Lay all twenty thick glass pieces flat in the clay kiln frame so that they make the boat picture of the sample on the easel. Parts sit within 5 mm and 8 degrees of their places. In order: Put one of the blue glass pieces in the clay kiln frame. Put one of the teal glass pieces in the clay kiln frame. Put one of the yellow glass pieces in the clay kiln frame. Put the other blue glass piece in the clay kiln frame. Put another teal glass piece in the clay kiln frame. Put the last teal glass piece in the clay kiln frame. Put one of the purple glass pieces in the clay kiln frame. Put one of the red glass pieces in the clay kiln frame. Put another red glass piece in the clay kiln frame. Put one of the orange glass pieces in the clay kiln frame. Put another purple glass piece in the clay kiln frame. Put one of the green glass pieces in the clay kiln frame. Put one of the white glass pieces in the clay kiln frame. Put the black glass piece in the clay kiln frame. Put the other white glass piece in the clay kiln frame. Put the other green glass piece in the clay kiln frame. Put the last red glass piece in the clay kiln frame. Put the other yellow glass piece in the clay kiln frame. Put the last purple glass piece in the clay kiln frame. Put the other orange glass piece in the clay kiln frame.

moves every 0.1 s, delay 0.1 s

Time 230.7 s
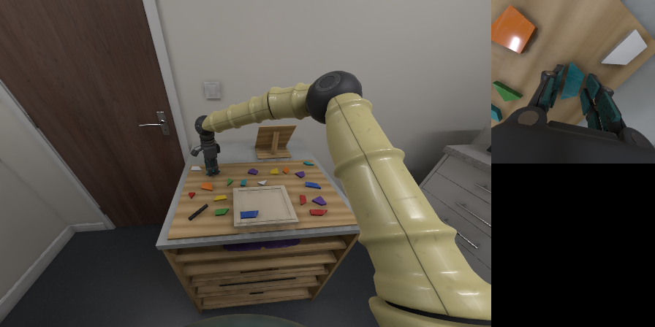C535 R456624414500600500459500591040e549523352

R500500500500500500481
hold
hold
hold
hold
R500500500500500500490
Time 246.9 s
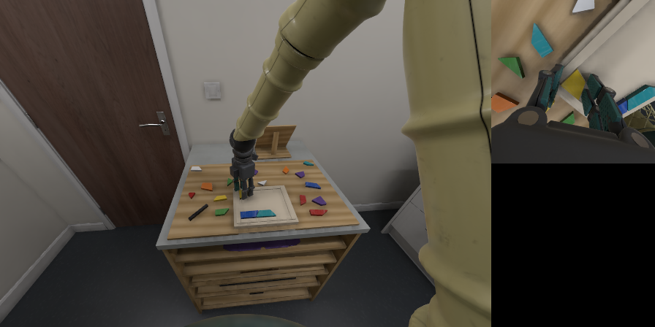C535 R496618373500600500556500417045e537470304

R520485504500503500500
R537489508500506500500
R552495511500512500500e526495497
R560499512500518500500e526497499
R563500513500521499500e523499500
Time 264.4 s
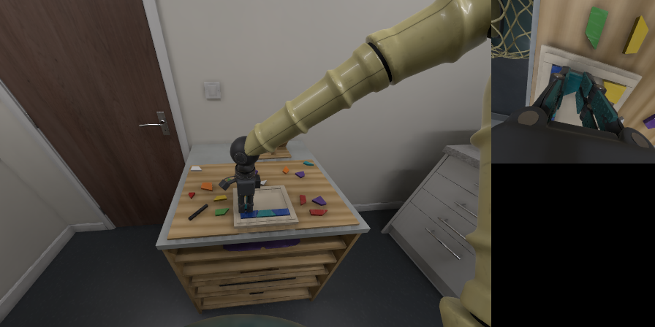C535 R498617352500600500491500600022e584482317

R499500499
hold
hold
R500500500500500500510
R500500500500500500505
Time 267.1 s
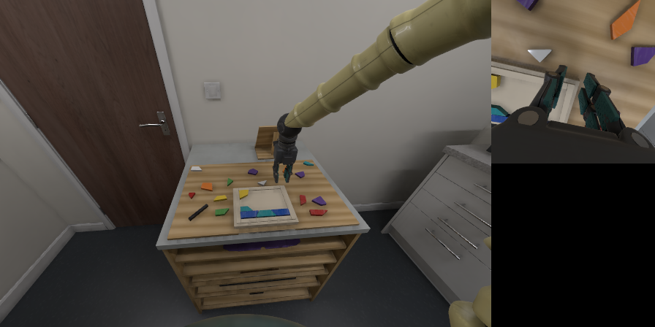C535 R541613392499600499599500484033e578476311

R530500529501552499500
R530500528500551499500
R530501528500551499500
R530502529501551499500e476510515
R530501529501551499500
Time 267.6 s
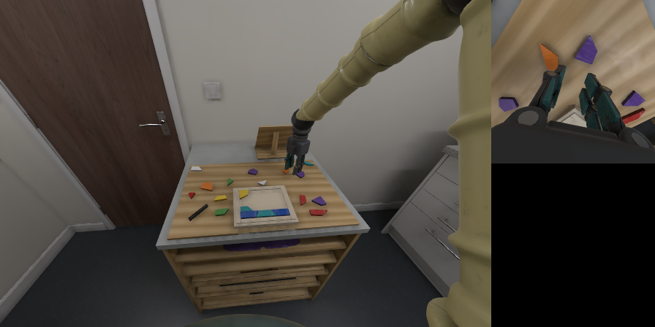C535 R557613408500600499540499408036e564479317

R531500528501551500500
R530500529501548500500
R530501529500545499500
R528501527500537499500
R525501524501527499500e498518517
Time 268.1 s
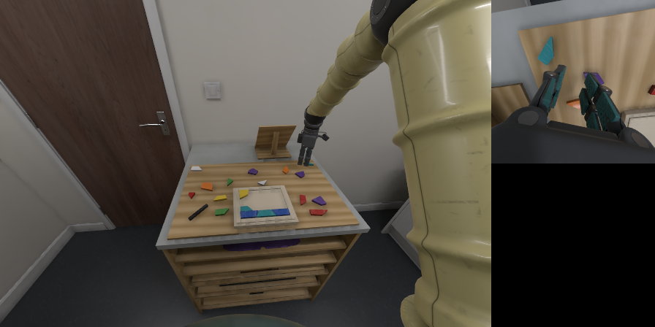C535 R574613424500600499452499412036e554489328

R521502519501517499500
R516505514501508500500
R508506509501503500500
R503506503
hold
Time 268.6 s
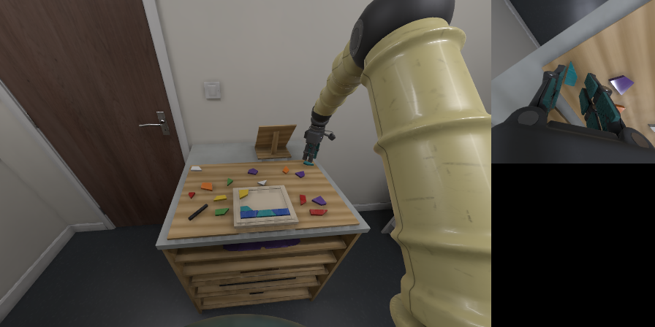C535 R583616432500600500433499425036e556494333

hold
R500500500
hold
R500501500
R499507500
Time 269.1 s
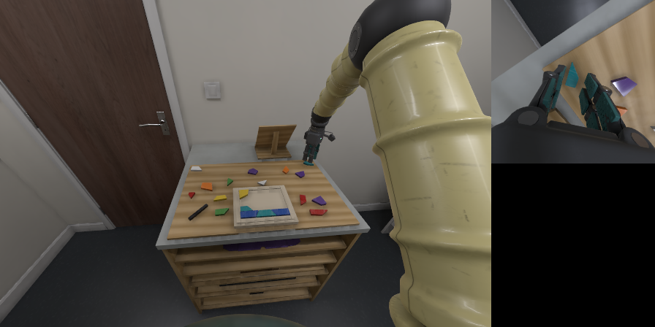C535 R583616432500600500434500425036e556495333

R499515500
R500518500
R500516500
R500509500
R499503500
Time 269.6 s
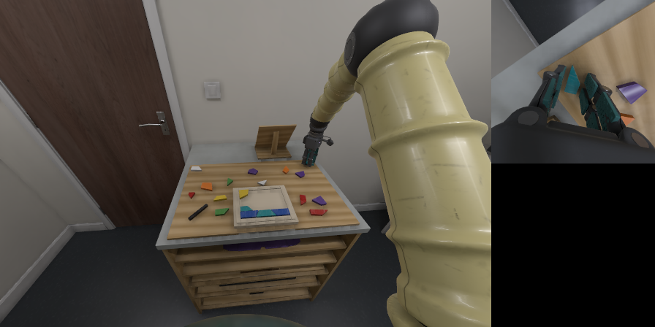C535 R583624432500600500434500425036e557498336

R499501500
R500500500500500500497
hold
hold
R499500499500500500490
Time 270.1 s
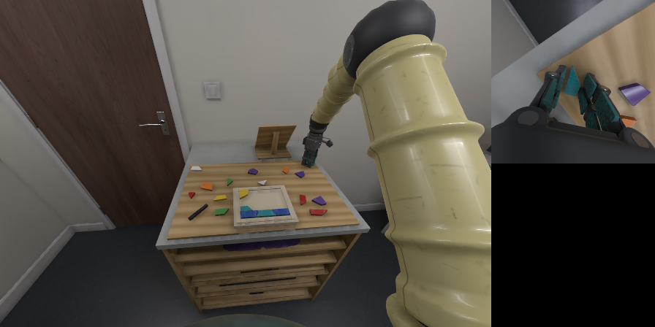C535 R583624433500600500434500425033e557498336

R499500499500500500490
R500500500500500500493
hold
hold
R500500500500500500490
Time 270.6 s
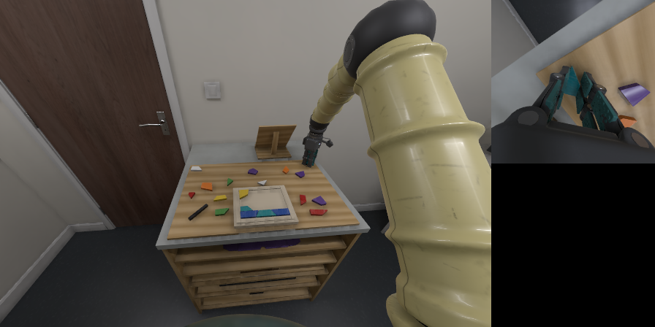C535 R583624433500600500434500425022e557498336

hold
hold
R499498500
R499495500
R500489500
R500484499500499500500
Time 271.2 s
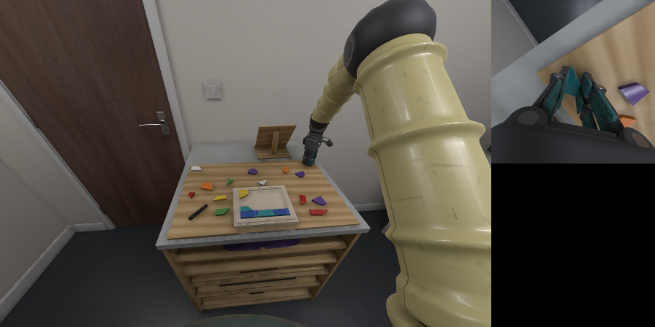C535 R583623433500600500434500425022e557497336

R498478497500495500500
R495476494500489499500
R490480484500480499500
R484486476499470500500
R481493470499461500500e520477477
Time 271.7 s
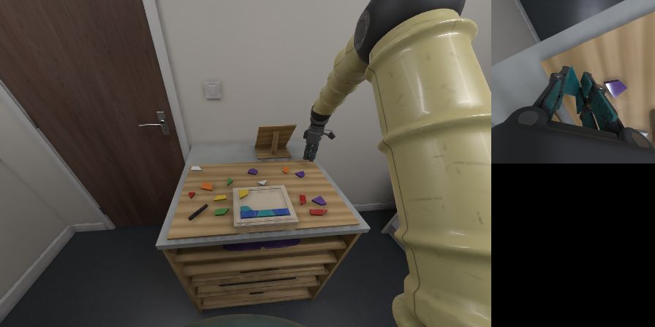C535 R580613429501600500448501415022e557490330

R480498469499454501500
R480500469499450501500
R479500469499449500500
R478500469499448500500
R479499468499448501500e534491480
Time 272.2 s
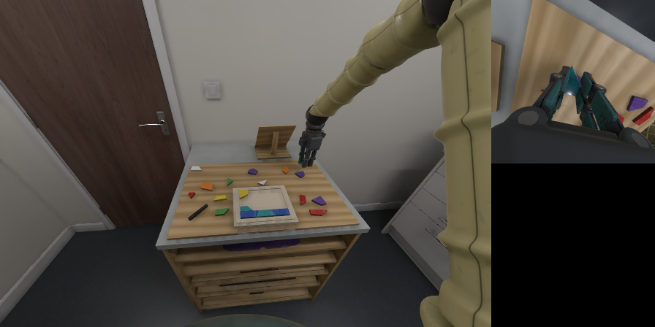C535 R570612412501600500532500405022e569479317

R480500469499449501500e537494482
R480500469499449500500e535496484
R479500469499449500500
R479500468499449501500
R480500468499449501500
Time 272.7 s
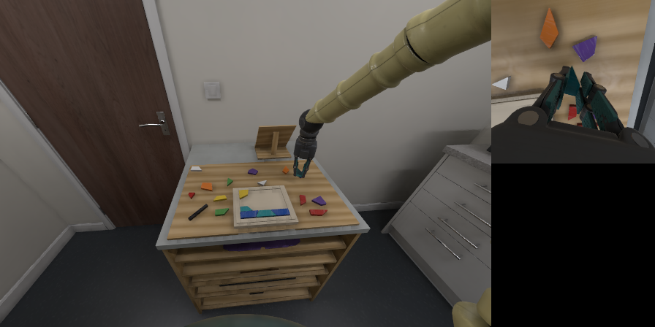C535 R558612395501600500597499475022e587476308

R480500469500448500500e533506490
R479500469500448500500e533509492
R479500469499449500500e531511494
R479500469499449500500e530513497
R479501469499450500500e528514498
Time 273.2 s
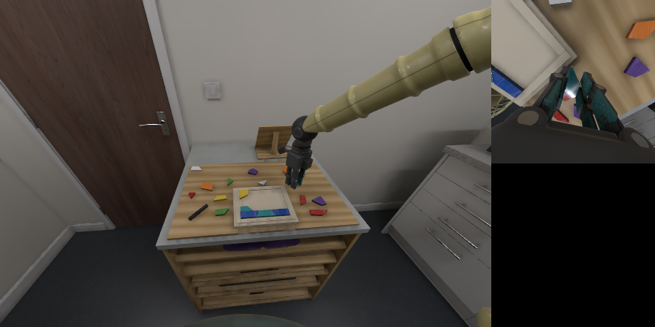C535 R547612378500600501574499567022e604479302

R479501469499454500500
R480500470499460500500
R482500473499469501500
R485502476499479501500
R488505482499489500500
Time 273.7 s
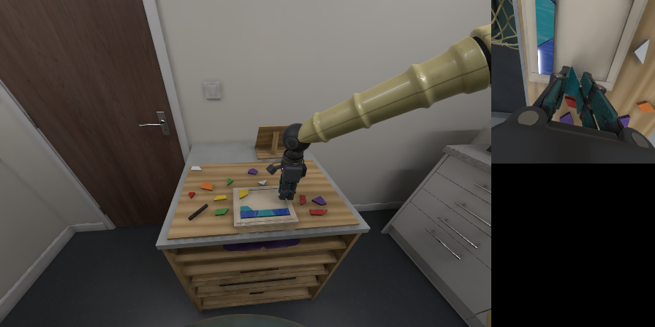C535 R536612361500600501502499600022e614484301

R491507487500496500500e497501504
R494507493500499500500
R499506497
hold
hold
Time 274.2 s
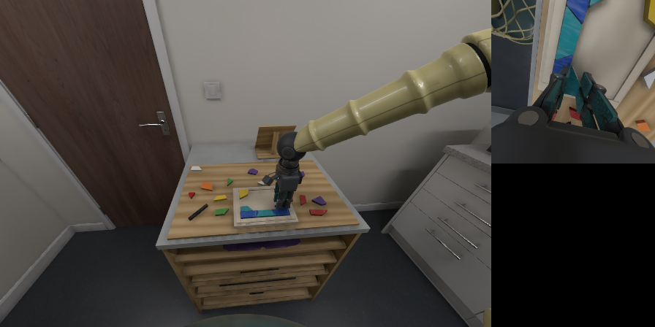C535 R532615355500600500491500600022e612484303

hold
hold
hold
R499502501
R499504501
R499504501
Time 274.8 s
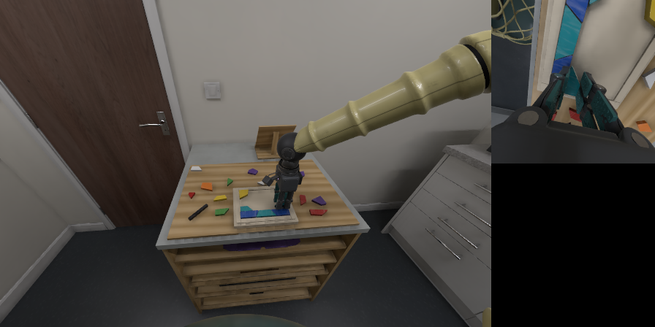C535 R532616355500600500492500600022e612485304

R500502500
R500501500
R499502500
R499502500
R500500500
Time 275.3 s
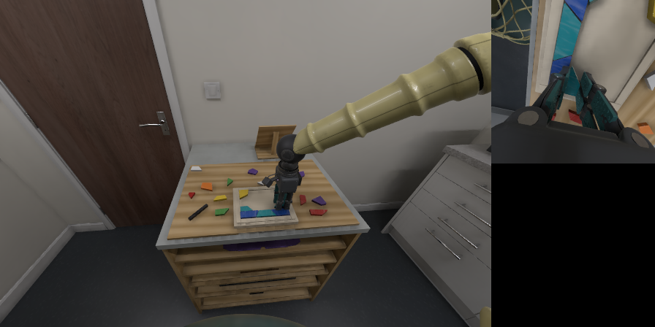C535 R532617355500600500491500600022e612485305

hold
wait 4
R499500498
R500499497
R500499498
hold
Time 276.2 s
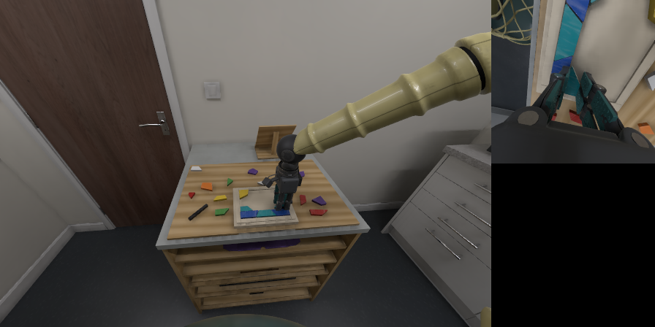C535 R532617355500600500492500600022e612484304

hold
R499500500500500500510
R499500500500500500505
R500500500
hold
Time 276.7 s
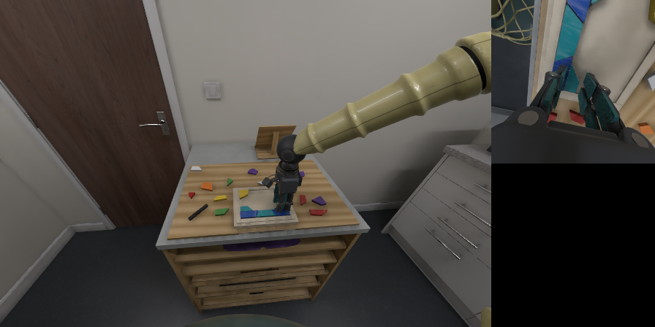C535 R532617355500600500492500600027e612484304

hold
hold
R500493501
R503487504500501500503
R512487517500506500500
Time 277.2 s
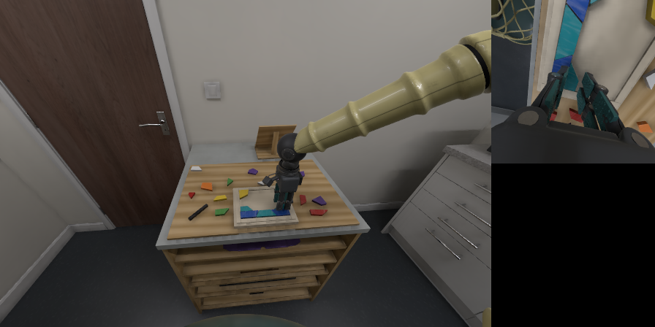C535 R533614355500600500492500600027e613484302

R521492533500513500514
R528498545500522500500e505507505
R533501551500529500512
R534501553500532500500
R534501553500532500510
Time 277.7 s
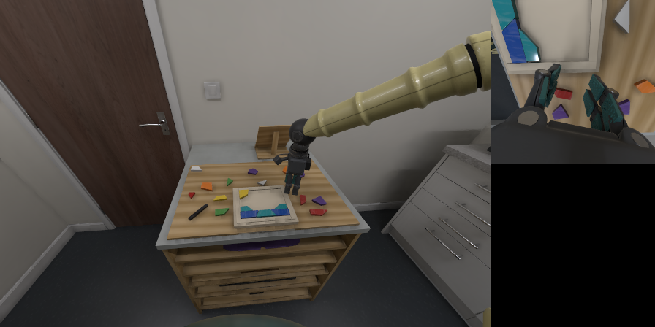C535 R546612377499600500529501596053e615486304

R534502553501532499500e492507516
R534502553501532499500
R531503548501529499500
R526503541501525499500
R516506526501516499500
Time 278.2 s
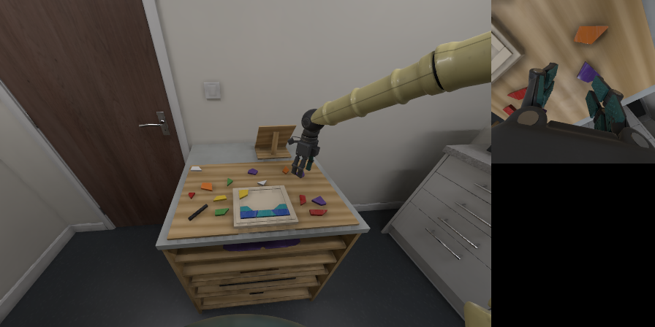C535 R566614406500600499579501561062e609492315

R508509513501507499500
R503507504501503500500
R500502501501501500500
R499499500
hold
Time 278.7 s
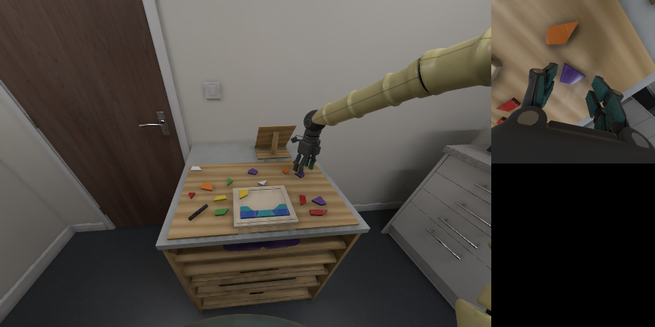C535 R568617410500600500583500555062e608494317

hold
hold
R499507499
R499515500e501508506
R499518500e502509507
R500515500
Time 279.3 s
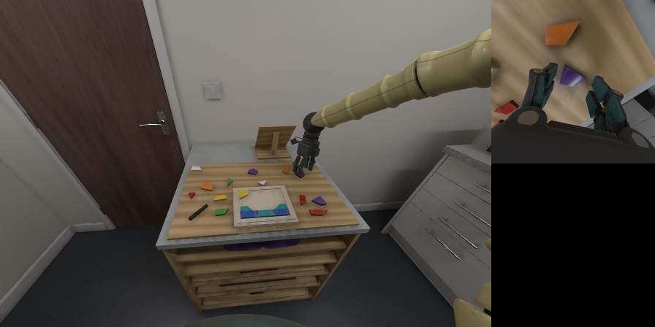C535 R568621410500600500583500555062e608496319

R500508500
R499503499
R499501499
hold
R500500500
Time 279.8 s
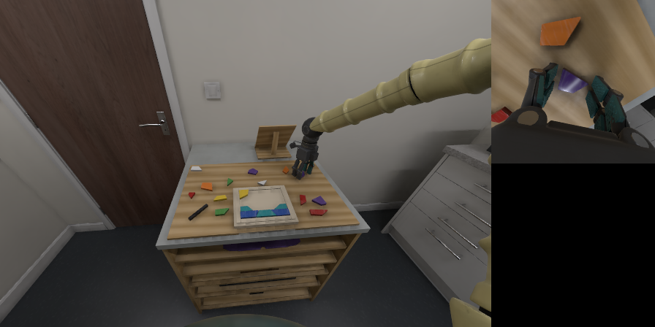C535 R568624410500600500583500555062e608497320

R500500500500500500496
hold
R499500500500500500482
hold
hold
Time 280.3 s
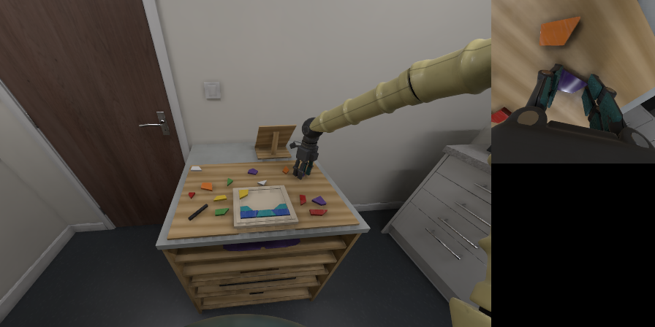C535 R568624410500600500583500555047e608497320

hold
hold
R500499500500500500490
hold
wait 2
R500493500
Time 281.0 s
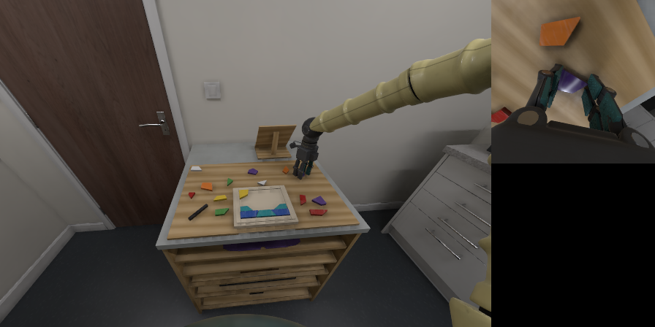C535 R568624410500600500583500555046e608497320

R499485499
R494473495500501500500
R486466490500503500500
R471475479500507500500e485477485
R456490468500509500500e475476489
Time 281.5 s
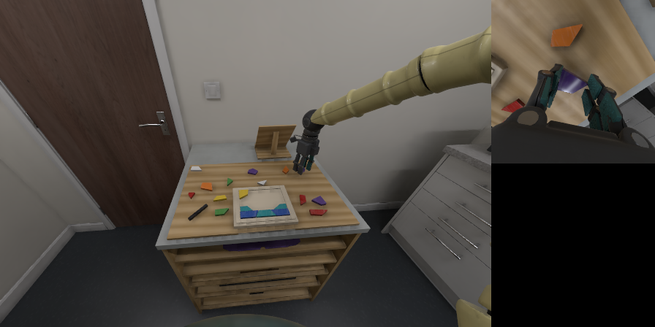C535 R565614408500600501585500553046e607491315

R450498463499511499500e468476491
R449500462499512500500
R450500463500511501500
R450500463500511501500
R449501462499512500500
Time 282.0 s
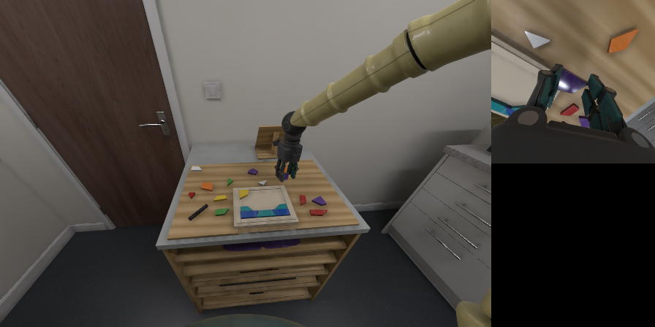C535 R539612389500600501594499535046e589478309

R449501462499512500500e459484490
R449500463499511501500
R451500464500511501500
R456502467500509501500
R462504472499506501500
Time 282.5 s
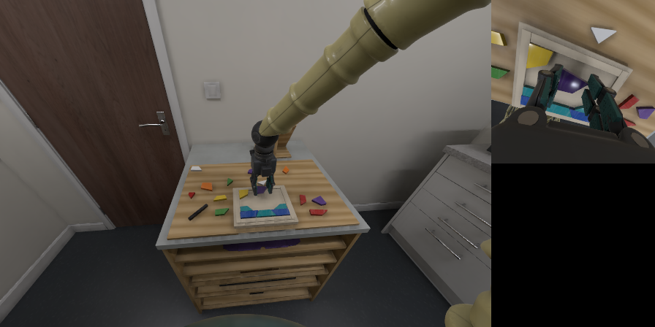C535 R512612368501600501599499514046e564468302

R476507483
R489509492
R496506498
hold
hold
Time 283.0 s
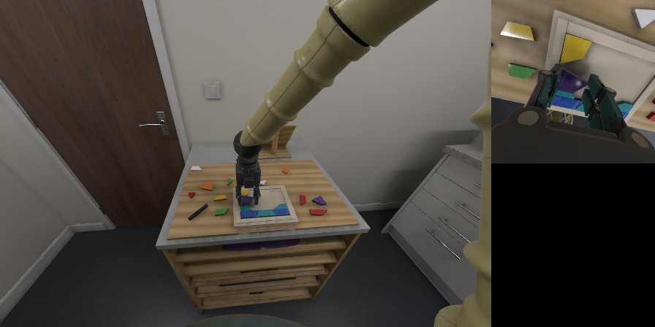C535 R501615359500600500600500508046e553467301

hold
R500501500
R500502500
R499504501
R499504501
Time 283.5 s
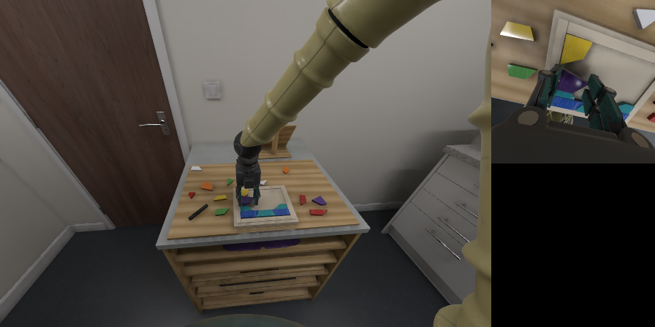C535 R500616360500600500600500509046e553467302

hold
R500501499
R500502499
R500502500
R500500500
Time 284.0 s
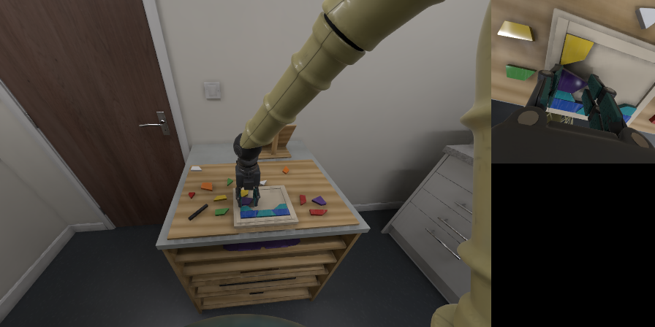C535 R500617360500600500600500509046e553468302

hold
hold
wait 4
R497500499
R494499498
hold
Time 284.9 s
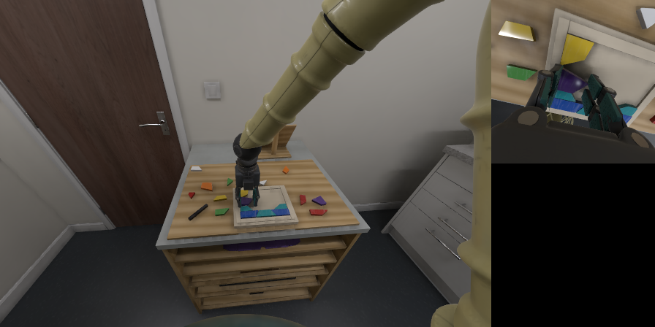C535 R500617359500600500600500509046e552467302

hold
R500500500
hold
R499500500500500500510
R500500500500500500506
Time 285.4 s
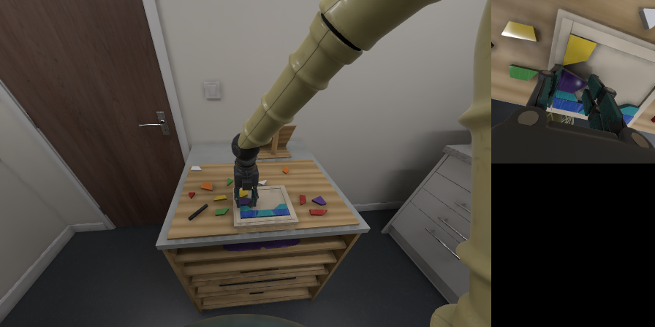C535 R499617359500600500600500509046e552467302

hold
hold
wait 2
R499498500
R500495500
R502491500
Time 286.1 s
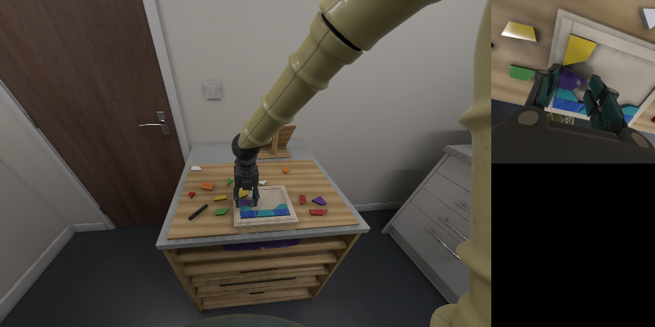C535 R499617359500600500600500509053e552467302

R505489500500498500500
R512490501500490500500
R520493503500480500497
R527497504500468500500
R531500505500458500497e558515512
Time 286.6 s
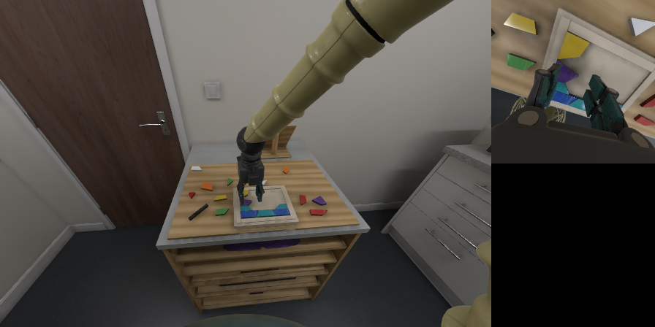C535 R504612360500600500597500524050e561467300

R533501505500453500500e564520512
R534502505500451499500e565524510
R534501505500450499500e564527507
R534501505500450499495e563529504
R534501505500450500500
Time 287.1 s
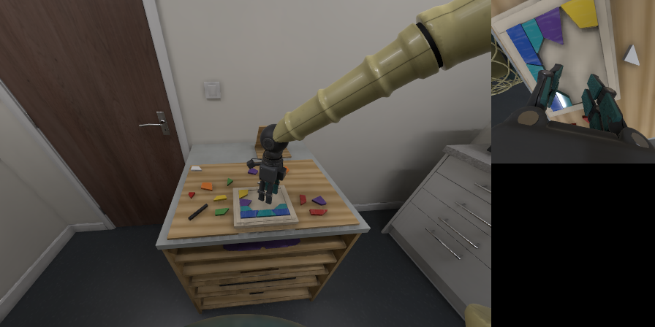C535 R522612363500600500542500591047e596478306

R534501505500450500500
R533501505500451499497
R532500505500452499496e547532495
R531501504500452499500e545533493
R531501504500452500500e540531491
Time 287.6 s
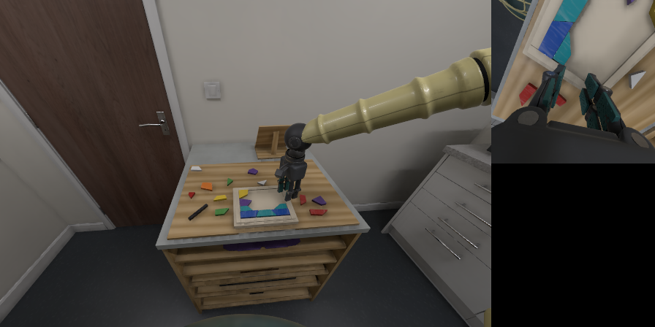C535 R541613365500600500451500587038e626496305

R528501504500454500500e534528491
R523501504500458499500e527525492
R518503503500468499500
R514505502500479499500
R508504501500489500500
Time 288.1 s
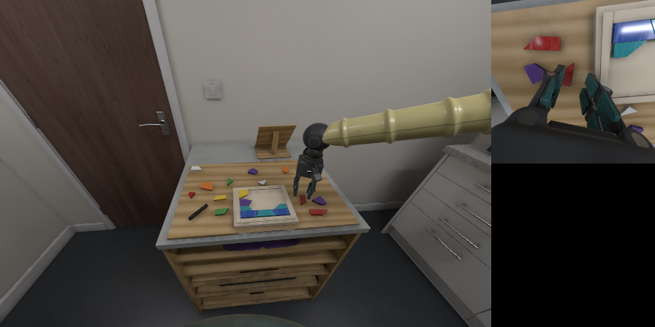C535 R556614368500600500403500522038e645511300

R502504500
R500503500
hold
hold
R499507499
